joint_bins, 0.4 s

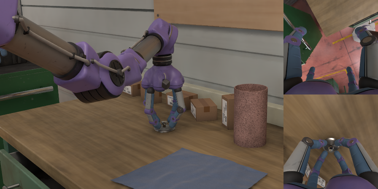R joints 49 22 49 58 -125 -25, 706 -506 30, 0 0 -100, 58 81 0, 42, tips 0 -31 179, 30 0 179, 0 31 179, -30 0 179. L joints 78 -9 28 49 -136 122, 793 140 233, 0 0 -100, -46 -89 0, 195, tips 0 110 179, 110 0 179, 0 -110 179, -110 0 179. Camera -553 -622 452, 96 14 -26, 13 -99 -5

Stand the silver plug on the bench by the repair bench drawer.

128 128 128 128 128 128 35 128 135 128 120 128 128 128 121 128 136 128 128 128 128 128 128 128 128 255 128 128 128 128 128 128 128 128 128 128 128 128
